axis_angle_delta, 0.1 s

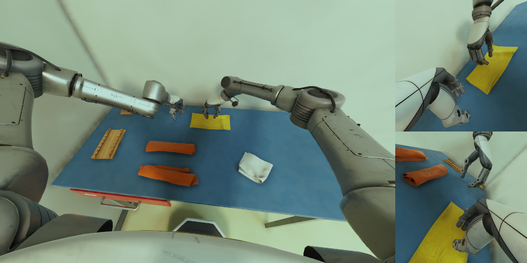R 726 -10 178, 0 2 -100, 0 100 2, 28, tips 15 29 135, 25 73 136, 7 73 135, -12 73 131. L 662 178 231, -1 0 -100, -93 37 1, 39, tips 14 -23 134, 25 -78 135, 7 -78 136, -12 -79 132. Base. Head 6 50. Camera 133 11 740, 63 7 -77, 11 -99 0

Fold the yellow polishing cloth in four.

right position: 0.0 -0.1 -0.1; rotation: 0.54 -0.82 -0.18 0.1; gripper: 2.8; thumb: 0.0 0.0 0.0; index: 0.0 0.0 0.0; middle: 0.0 0.1 0.0; ring: 0.0 0.1 0.0
left position: 0.1 -0.1 0.0; rotation: 0.33 0.94 0.09 0.2; thumb: 0.0 0.0 0.0; index: 0.0 0.1 0.0; middle: 0.0 0.0 0.0; ring: 0.0 0.0 0.0
base: 0.0 0.0 0.0
head: 0.1 0.0
